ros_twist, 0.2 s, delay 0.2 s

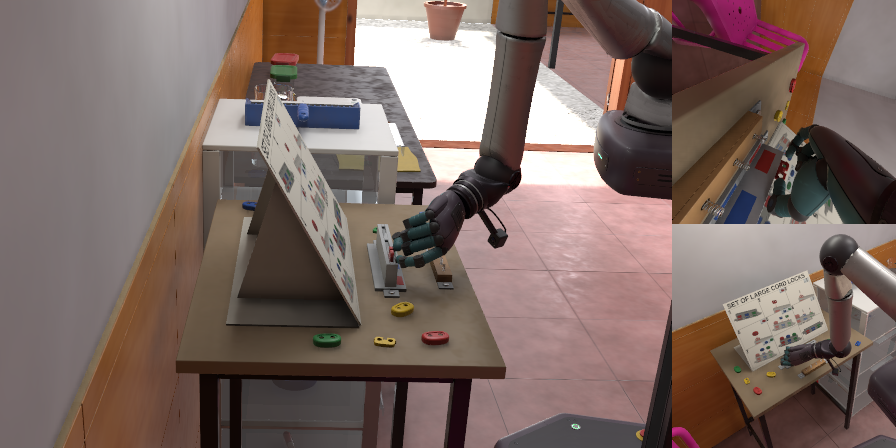R 476 291 832, 89 19 -42, -22 97 -3, 20, tips 18 23 107, 17 71 108, 6 45 64, -10 43 56, -22 42 51. Base. Camera 359 1542 1373, 15 -92 -37, -98 -18 4

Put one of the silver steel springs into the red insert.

twist: {linear: {x: 0.000, y: -0.002, z: 0.015}, angular: {x: 0.00, y: 0.00, z: 0.00}}
gripper: {position: 0.020}
thumb: {thumb_x: 0.000, thumb_y: 0.000, thumb_z: 0.000}
index: {index_x: 0.000, index_y: 0.000, index_z: 0.000}
middle: {middle_x: 0.000, middle_y: -0.002, middle_z: 0.016}
ring: {ring_x: 0.000, ring_y: -0.006, ring_z: 0.011}
little: {little_x: -0.001, little_y: -0.005, little_z: 0.006}
cmd_vel: {linear: {x: 0.000, y: 0.000}, angular: {z: 0.00}}
